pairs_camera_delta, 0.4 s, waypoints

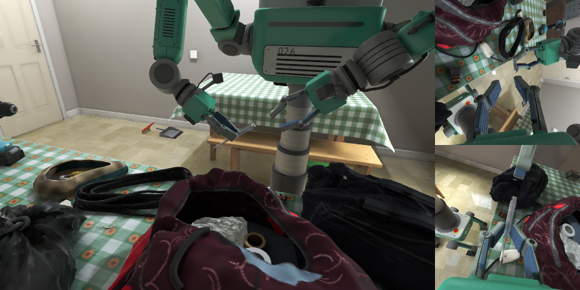R 39 -28 603, 76 64 6, -26 39 -88, 11. L 145 -59 552, -73 46 51, -60 -79 -14, 28. Base. Camera 421, 1 -90 -43

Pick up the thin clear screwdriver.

R: position x=+5 y=-6 z=-1 rotation rx=+0.9 ry=+4.9 rz=-0.2 grip=-4 | L: position x=+0 y=+0 z=+0 | base forward=+0 left=+0 turn_left=+0.0
